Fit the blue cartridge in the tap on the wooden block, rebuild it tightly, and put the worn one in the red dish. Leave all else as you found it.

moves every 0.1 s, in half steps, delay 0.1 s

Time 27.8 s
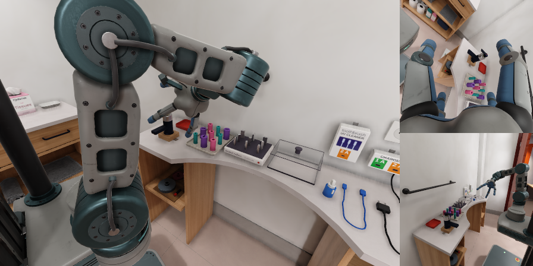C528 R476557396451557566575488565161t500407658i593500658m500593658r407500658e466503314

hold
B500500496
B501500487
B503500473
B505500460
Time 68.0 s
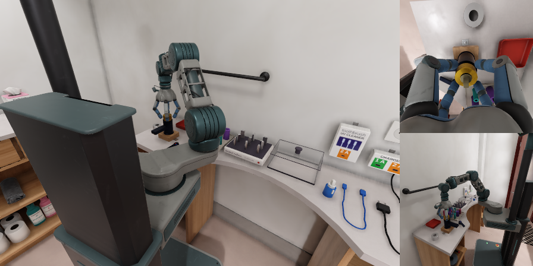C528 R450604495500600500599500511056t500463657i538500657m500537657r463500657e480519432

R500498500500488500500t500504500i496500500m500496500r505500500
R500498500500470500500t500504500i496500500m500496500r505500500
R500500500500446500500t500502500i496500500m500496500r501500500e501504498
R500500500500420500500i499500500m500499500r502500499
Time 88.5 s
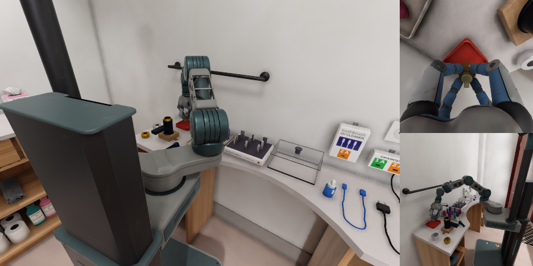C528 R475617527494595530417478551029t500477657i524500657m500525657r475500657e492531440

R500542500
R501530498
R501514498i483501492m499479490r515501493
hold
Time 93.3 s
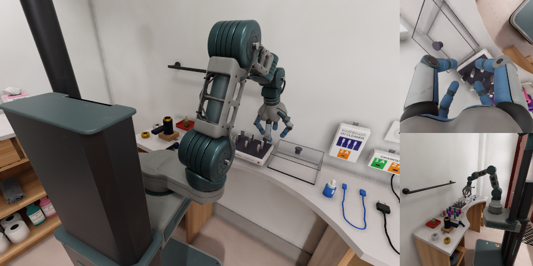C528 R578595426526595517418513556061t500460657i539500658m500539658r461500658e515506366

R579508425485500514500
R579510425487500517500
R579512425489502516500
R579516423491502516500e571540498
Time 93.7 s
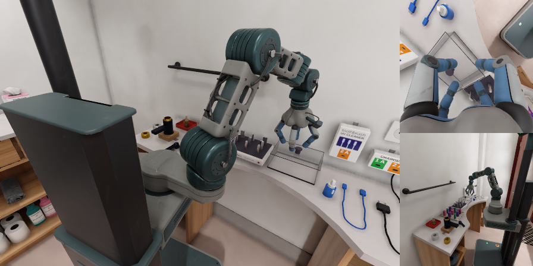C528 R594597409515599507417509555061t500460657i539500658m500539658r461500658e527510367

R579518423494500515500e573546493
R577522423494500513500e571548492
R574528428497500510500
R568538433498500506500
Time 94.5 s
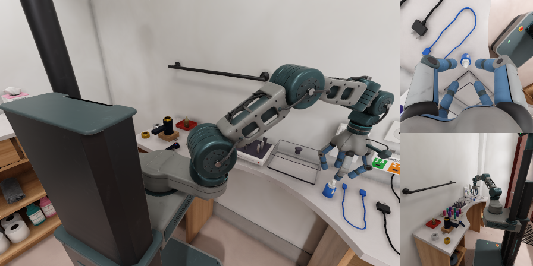C528 R623609381499600501416499555061t500460657i539500658m500539658r461500658e554529364

R501502498
hold
hold
R499516502500504500500t500501500i497500499m500497499r503500499
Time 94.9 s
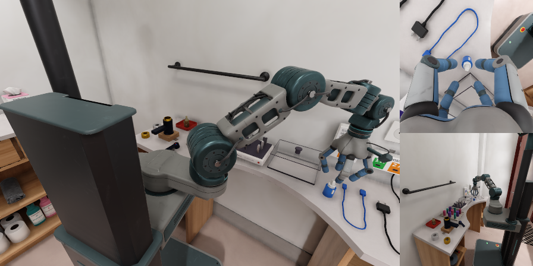C528 R623611380500600500416500555061t500460657i539500658m500539658r461500658e555530364

R498532501500508500500t500505499i491500498m500491498r509500498
R498546501500510500500t500501500i497500499m500497499r503500499
R498550501500510500500t500506499i491500498m500491498r509500498
R498548501500510500500t500501500i499500500m500499500r501500500
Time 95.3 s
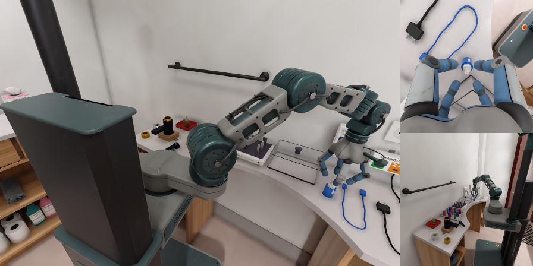C528 R623617381500600500419500559052t500463657i534500656m500534656r466500656e556531365

R498544501498508499500t500505499i493500498m500492498r508500498
R498534501t500499501i505500502m500505502r495500502
R498524501
R500512500r493500502
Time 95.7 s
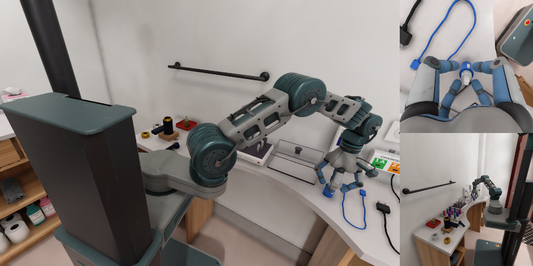C528 R622626381500600500422500563045t500466656i530500655m500530656r470500656e557534366

hold
Rt500499500m500501500
hold
R500500500t500505500i495500500m500494500r505500500
Rt500505500
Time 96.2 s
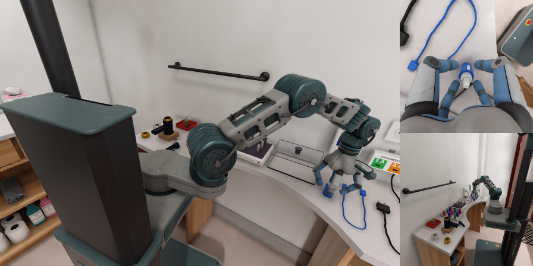C528 R622627381500600500422500563054t500464657i536500658m500536658r464500658e558535366

Rt500505500i494500500r505500500
Rt500505500i495500500m500494500r505500500
Rt500505500i495500500m500494500r505500500
Rt500505500i495500500m500494500r505500500
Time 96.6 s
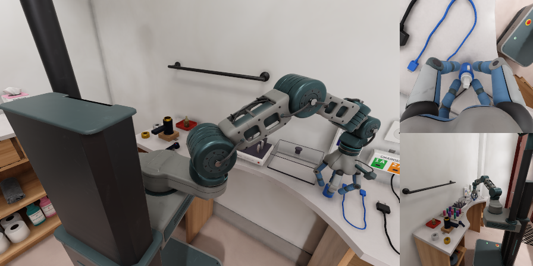C528 R623628381500600500422500563043t500469657i531500658m500531658r468500658e558535366

Rt500505500i495500500m500494500r505500500
Rt500505500i495500500m500494500r505500500
Rt500501500i495500500m500499500r501500500
Rt500503499i497500499m500495498r504500499
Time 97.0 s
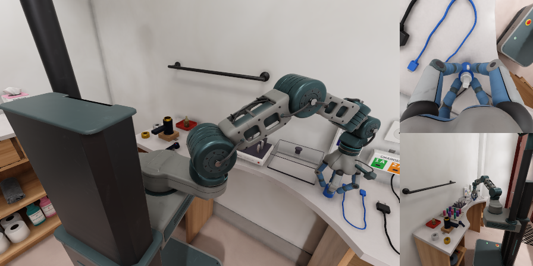C528 R623627381500600500422500563031t500475658i525500658m500525659r474500658e558535366

Rt500507496i490500495m500488494r511500495
Rt500512495i484500492m500481491r518500492
R500496500t500513494i482500491m500480490r520500491
R500478500r519500491
R498454501501502498500
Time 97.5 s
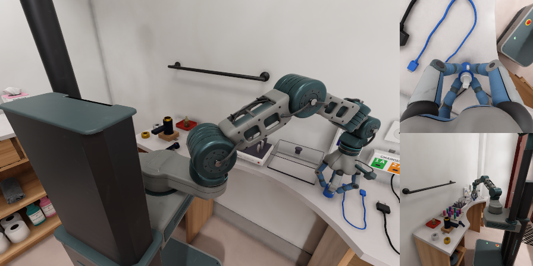C528 R623627381500600500422500563029t500476657i524500657m500524658r475500658e558535366

R487426509e471466493
R471408519501504496500e457456491
R454406528504504495500e440440490
R440416539505504491500
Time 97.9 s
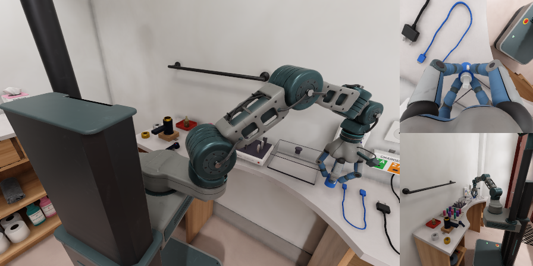C528 R621616382501600500423501564029t500476657i523500657m500524658r475500657e552528364

R429428548505506489500
R420436551506506487500
R416444552508506486500
R413452555512506487500
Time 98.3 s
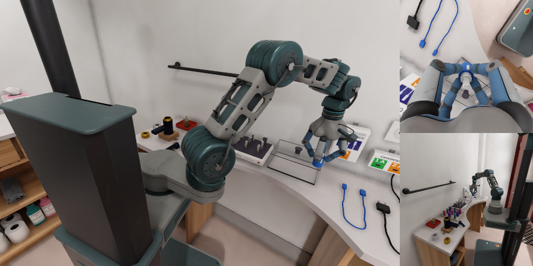C528 R608599391509600503426505567029t500476657i523500657m500524658r475500657e534513363

R412460557514506488500
R410464557516506488500
R409468559517506491500
R409470559519504493500
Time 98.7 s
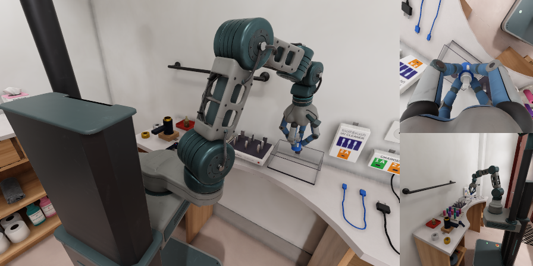C528 R589589403521597511430507571029t500476657i523500657m500524658r475500657e515505357

R409474560520504496500
R407478560521504500500
R407480560522504504500
R409482560521504506500
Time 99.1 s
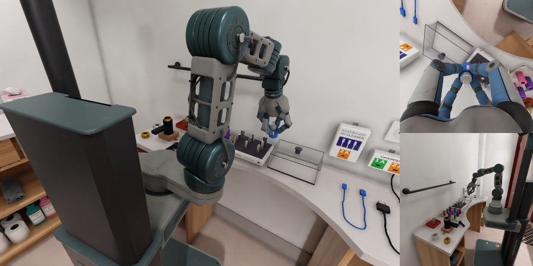C528 R567582417527593526433499575029t500476657i523500657m500524658r475500657e502502350

R409484560518504510500
R408486562515504513500
R408488562512502516500
R408490562509502519500
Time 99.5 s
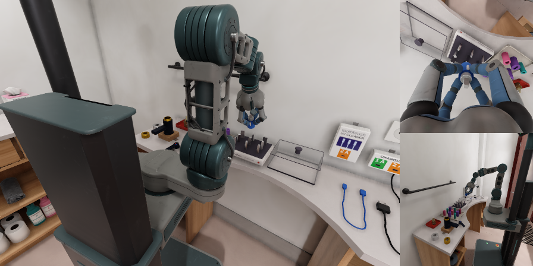C528 R547579430523590537437485576029t500476657i523500657m500524658r475500657e498502345

R408492562504504520500
R408494562501504519500e514498536
R408494564497504518500
R406496562492504519500
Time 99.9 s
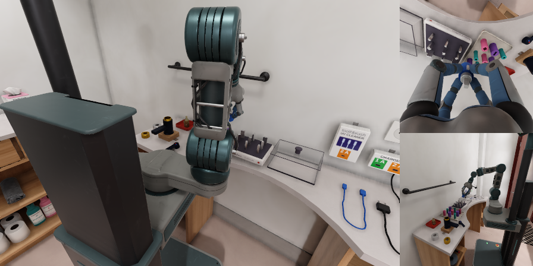C528 R527577444512591540442474577029t500476657i523500657m500524658r475500657e501502349

R409498567489504517500
R409500567487504515500
R406500564486506512500
R406502564483506509500
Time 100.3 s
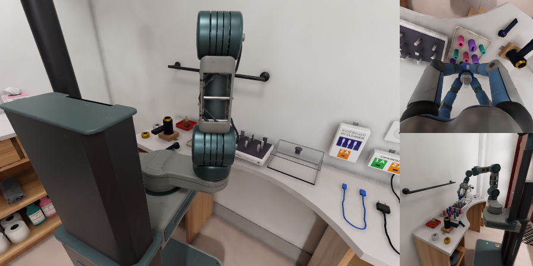C528 R507576457502595532448473581029t500476657i523500657m500524658r475500657e505502365

R408506564481506507500
R408508564480506504500
R408510564480506503500
R407512566481506501500
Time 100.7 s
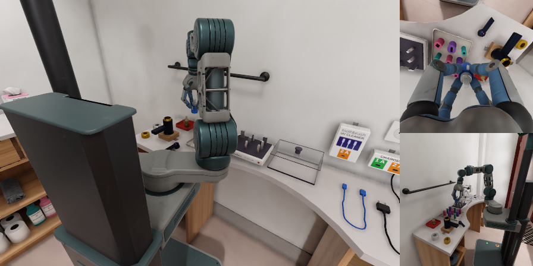C528 R487577470498598519453483587029t500476657i523500657m500524658r475500657e502504388

R408516564483504501500e456534612
R408520562485504500500e451536607
R411526561488504498500e447536599
R411534561492504498500e443538592
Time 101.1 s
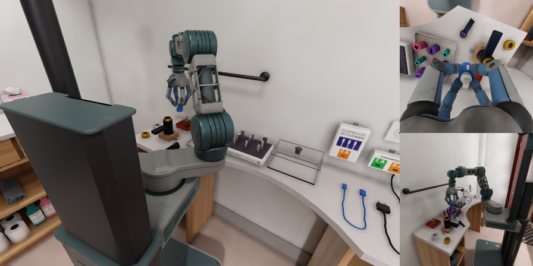C528 R467581483499600505457495590029t500476657i523500657m500524658r475500657e493511412

R427542549494504498500e451536573
R446546534e464532552
R471540521500502500500
R489530507
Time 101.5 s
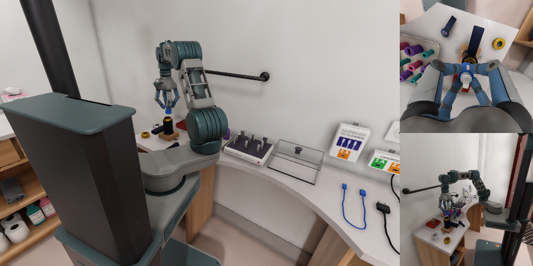C528 R451589493500600499459501591029t500476657i523500657m500524658r475500657e482519429

R500514500m499481491
Rm499481491
Rm499481491
R500500500t500511496m499481491
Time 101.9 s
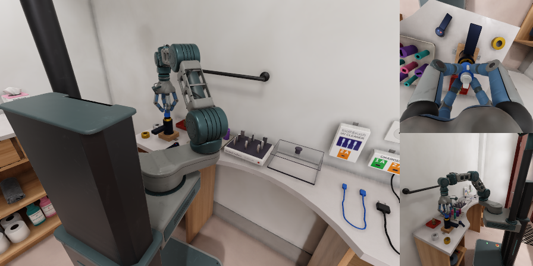C528 R449593494500600500460500592029t500476657i523500657m500524658r475500657e481520430

Rm499481491
R502510501502498501500m499481491
R502518501502496501500t500511495m499481491
R502524501m499481491
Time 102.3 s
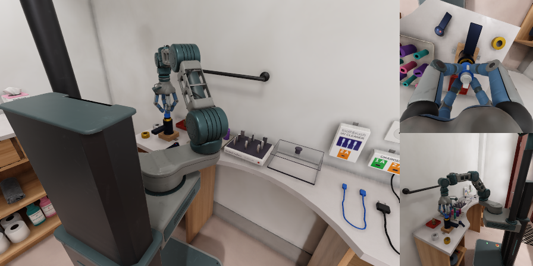C528 R449594495500600500459500591029t500476657i523500657m500524658r475500657e481520430

R500526500m499481491
R500528500m498481491
R500530500m498481491
R500526500m498481491r519500491
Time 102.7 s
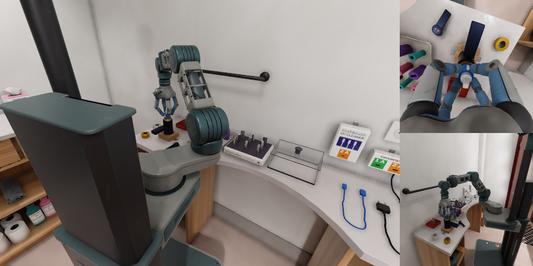C528 R450601495500600501458499591029t500476657i523500657m500524658r475500657e481521430

R500518500m498481491
R500510500m498481491
Rm498481491
Rm498481491
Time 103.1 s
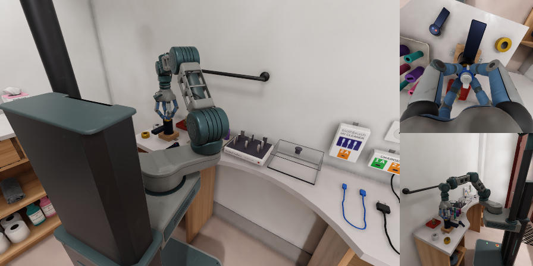C528 R449604495500600501458499591030t500475657i524500657m500524658r474500658e480522431

Rm498481491
Rt500508496i487500494m499485493r515500493
Rt500503499i496500498m500495498r505500498
Rt500499500i501500500m500501500r499500500
Rt500497500i503500500m500503500r497500500
Rt500495500i505500500m500505500r495500500
Rt500483500i518500500m500519500r483500500
Rt500484500m500520499
Rt500488500i513500500m500514500r488500500
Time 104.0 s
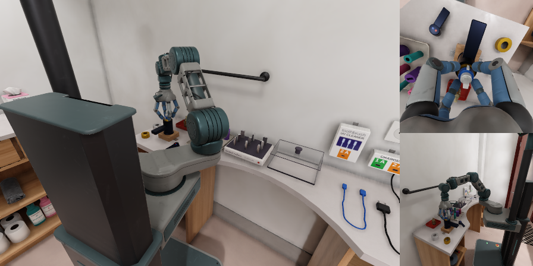C528 R450604495500600501458499591051t500465657i534500658m500534658r465500658e480522431

Rt500496500i505500500m500505500
Rr499500500
R500496500m500499500
R500480500
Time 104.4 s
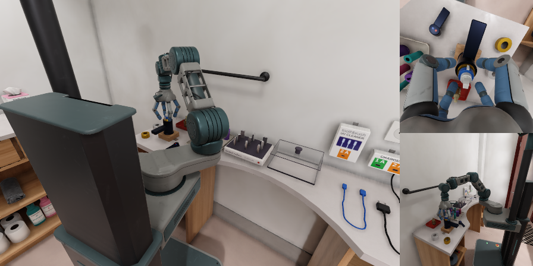C528 R450604495500600501458499591068t500457657i542500658m500544658r457500658e480522431

R498462499500498500500
R492444500502484501500
R479438500508466502500
R454456499517444505500
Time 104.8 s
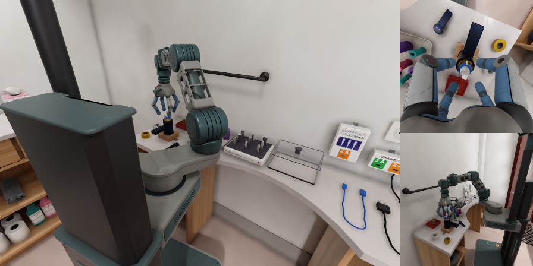C528 R449597495500600501454499589067t500457657i542500658m500543658r457500658e481520430

R434482497525428507500
R428506497529418507500e493498467
R432522498530414503500
R438534498528410498500
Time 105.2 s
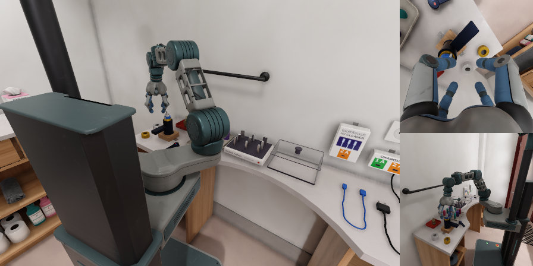C528 R435592495490598517414482547067t500457657i542500658m500543658r457500658e480517424

R440546499524408490500
R446554500515408484500
R452558500505408476500
R459562504496410472500
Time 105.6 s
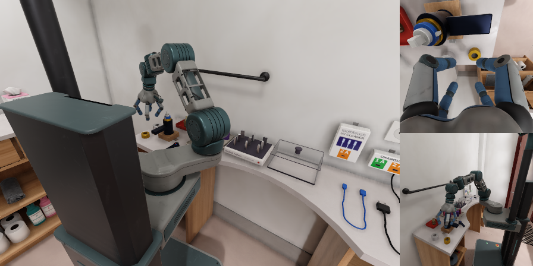C528 R423601494484596523402486488067t500457657i542500658m500543658r457500658e475519424

R465568504488414471500e443550564
R472574502483418472500e441556564
R479578502482424476500e443554558
R487564502488444486500e460542542
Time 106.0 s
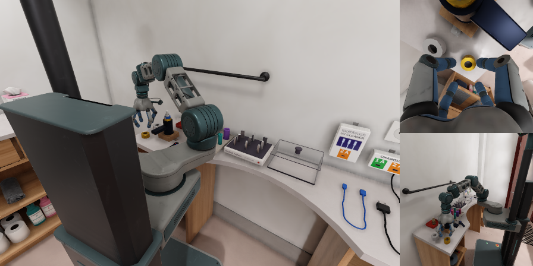C528 R416617495496600505432501426067t500457657i542500658m500543658r457500658e464529436

R494548500493464494500
R501524498
hold
R500500500500500500500
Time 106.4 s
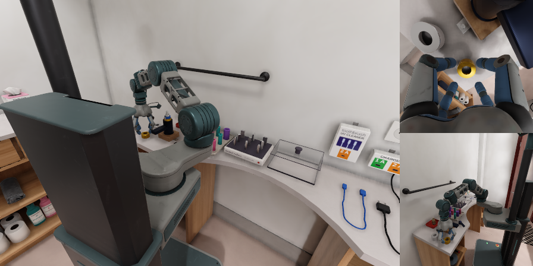C528 R414626495500600500451500413067t500457657i542500658m500543658r457500658e458536443

hold
hold
R500512500i499500500m500498500r502500500
R502524499502500501500t500504499i493500498m500493498r507500498
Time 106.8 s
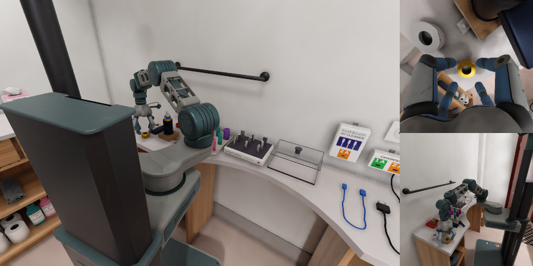C528 R414626495500600500451500413067t500457657i542500658m500543658r457500658e458536443

R502530499t500501500i499500500m500499500r502500500
R500528500t500505499i493500498m500493498r508500498
R500524500t500500501i502500501m500502501r498500501
R500518500
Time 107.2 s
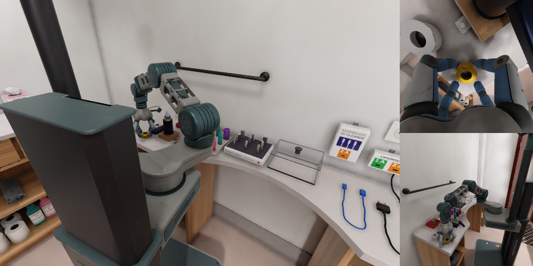C528 R415632495500600500451500413059t500460657i538500657m500538657r463500657e457538443

R501508498m500503501r496500501
hold
R500500500
hold
Rt500506500i495500500m500495500r506500500
hold
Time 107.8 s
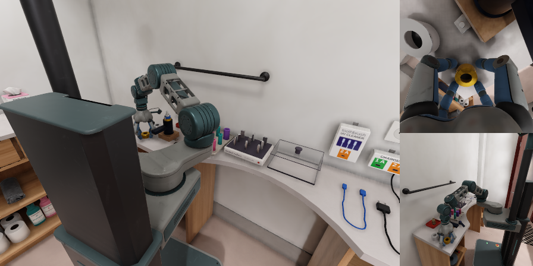C528 R415634494500600500451500413063t500459658i540500658m500541658r459500658e457539444

Rt500506500i495500500m500495500
Rt500506500i495500500m500495500r506500500
Rt500506500i495500500m500495500r506500500
Rt500506500i495500500m500495500r506500500
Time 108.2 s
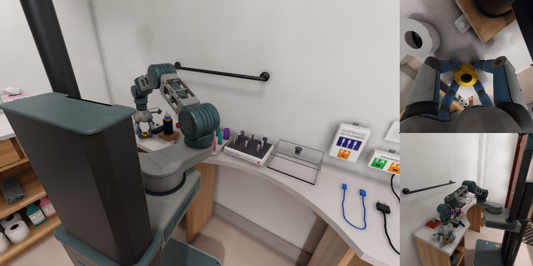C528 R415634495500600500451500413050t500466658i535500658m500535658r465500658e457539444

Rt500501500i495500500m500498500r501500500
Rt500505498i493500498m500493498r507500498
Rt500513494i482500492m500481492r519500491
Rt500520490i472500486m500471486r530500485
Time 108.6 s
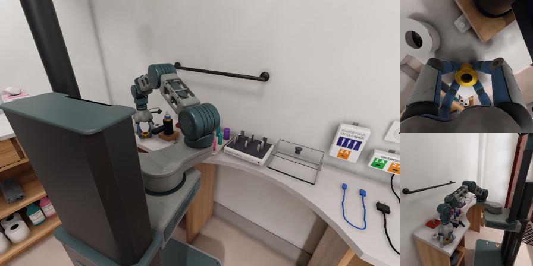C528 R415634495500600500451500413045t500469658i532500658m500533658r468500658e457539444

R500496500t500521491i470500485m500469485r532500484
R500478500t500520491i471500485r530500485
R502454501502496501500m500470485
R506426500510490507500
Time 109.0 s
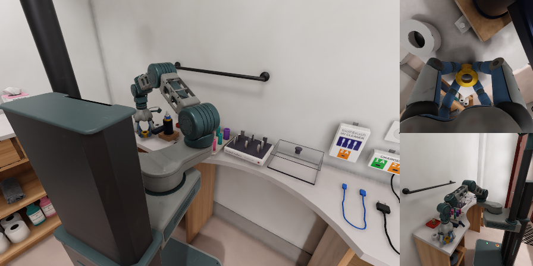C528 R415632495500600500451500413042t500471657i530500657m500532657r470500657e457538443

R511404497519484514500
R525394495528480519500e570438421
R535394496534476520500
R547400495526472512500
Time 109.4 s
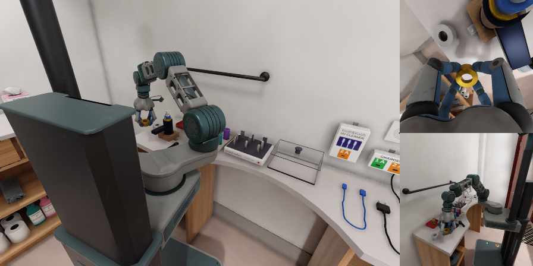C528 R418611495488598516462511408042t500471657i530500657m500532657r469500657e466527433

R557406498515472498500
R568418504496472484500
R582430504480472475500
R593454505470474474500
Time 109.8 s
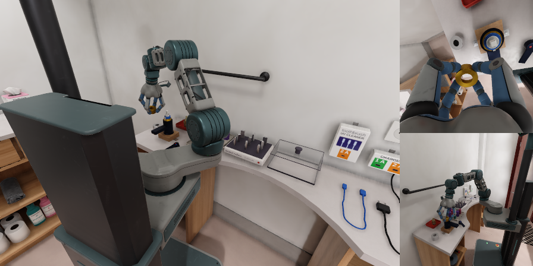C528 R431592494487597520483517403042t500471657i530500657m500532657r469500657e478517422

R593478505470480476500
R572510503477486485500
R546538501488490492500
R523548501
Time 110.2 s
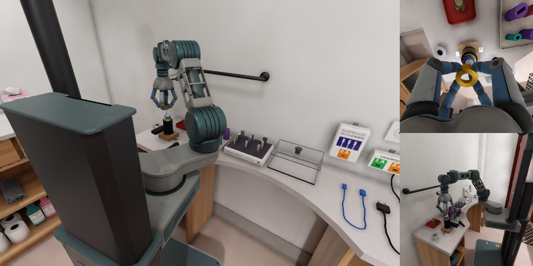C528 R448589495499600501498501400042t500471657i530500657m500532657r469500657e481517429

R506544500
R500526500
R500508500
hold
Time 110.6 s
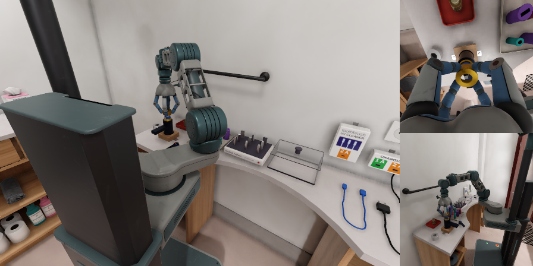C528 R450597495500600500500500400042t500471657i530500657m500532657r469500657e481519430

hold
R499510502e499510504
R499520502498500501500e503516505
R499522502
R500522500
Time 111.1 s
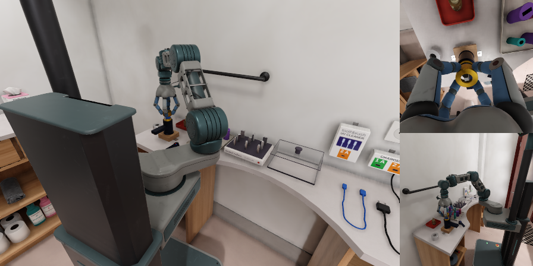C528 R450599495499600500499500400042t500471657i530500657m500532657r469500657e481521431

R500520500
R501518498
R500512500
Rt500519492i471501485m499469484r530501484
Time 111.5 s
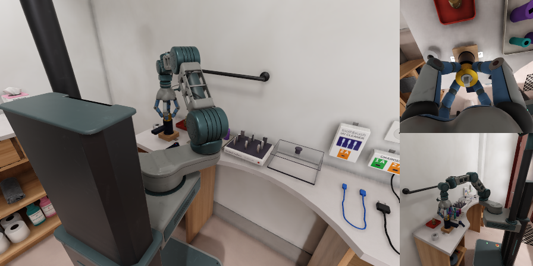C528 R450603495499600499499499400042t500471657i530500657m500532657r469500657e481522432

hold
hold
R500502500500514500500m499470485r530501485
R500502500500530500500
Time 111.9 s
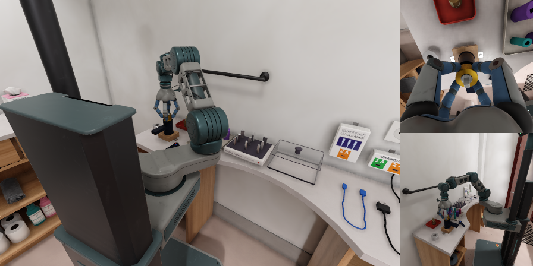C528 R450604495499600499498499400042t500471657i530500657m500532657r470500657e481522432

R500502500500550500500
R500502500500568500500
R500502500500588500500
R500502500498602499500i471501485m499470485r530501485
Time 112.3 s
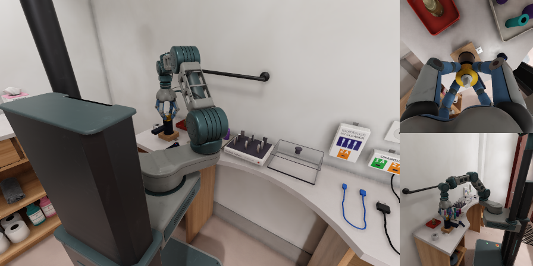C528 R450604495499600500466500406042t500471657i530500657m500532657r470500657e481522432

R500502500498608499500i471501485m499470485r530501485e499504504
R500502500500608500500i471501485m499470484r530501484
R500502500500608500500i471501485m499470485r530501485
R499502502498608499500i471501485m499470484r530501484
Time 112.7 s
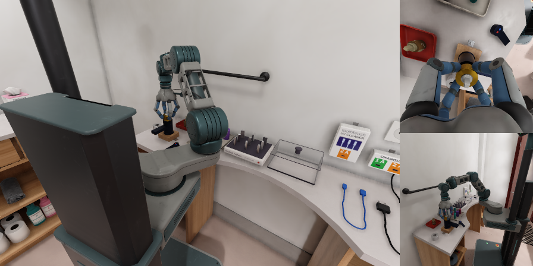C528 R450604495499600500406499465042t500471657i530500657m500532657r470500657e481522432

R499502502498608499500i471501485m499470485r530501485e499504504
R498502501500608500500i471501485m499470485r530501485
R499502502500608500500i471501485m499470485r530501485
R499502502500608500500i471501485m499470485r530501485
